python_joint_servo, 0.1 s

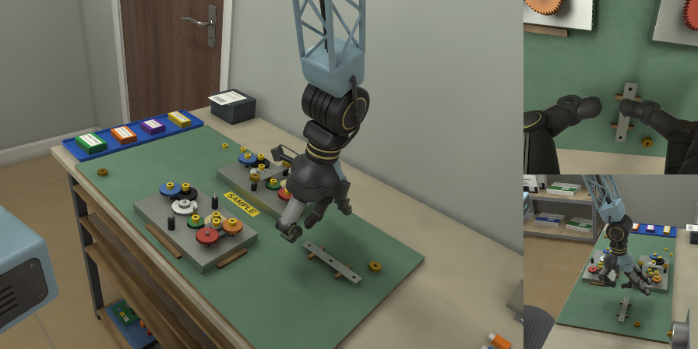R joints 24 43 6 114 -4 24 -9, 622 -183 86, 1 4 -100, 99 -12 0, 21, tips 0 -23 157, 30 124 157, 0 21 161, -30 120 161. Torso joints 555. Camera 47 -420 596, 72 44 -54, 57 -82 10
arm.servo_j([0.420, 0.756, 0.104, 1.986, -0.071, 0.412, -0.159])
arm.gripper.move(0.021)
arm.move_thumb(0.000, -0.023, 0.157)
arm.move_index(0.030, 0.124, 0.157)
arm.move_middle(0.000, 0.021, 0.161)
arm.move_ring(-0.030, 0.120, 0.161)
torso.move(0.555)

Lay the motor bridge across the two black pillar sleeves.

arm.servo_j([0.448, 0.806, 0.082, 1.903, -0.072, 0.438, -0.164])
arm.move_index(0.030, 0.124, 0.158)
arm.move_ring(-0.030, 0.126, 0.157)
